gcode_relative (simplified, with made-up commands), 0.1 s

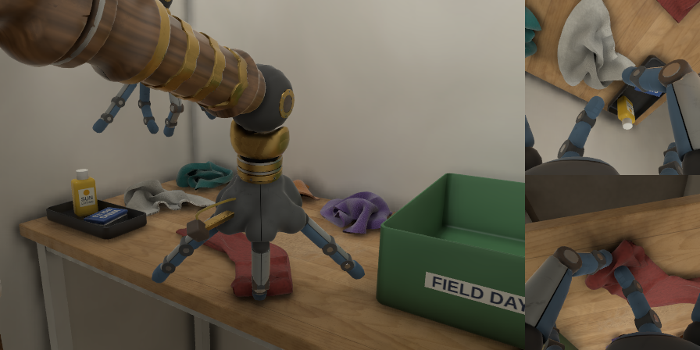R 328 -166 22, 17 11 -98, 82 54 21, 12, tips 0 -14 179, 146 0 157, 0 17 179, -146 0 158. L 549 231 199, 0 0 -100, -26 -97 -1, 41, tips 0 30 179, 146 0 158, 0 -30 179, -144 0 160. Base. Camera -181 -481 339, 83 50 -25, 52 -86 0

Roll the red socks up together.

T1 G91 G1 X0.8 Y0.4 Z0.2 A0.0 B0.0 C0.0 S1.7
T1 M100 (thumb) 0.0 1.4 0.1
T1 M100 (middle) 0.0 -1.6 0.2
T2 G91 G1 X0.0 Y0.0 Z0.0 A0.0 B0.0 C0.0 S40.4
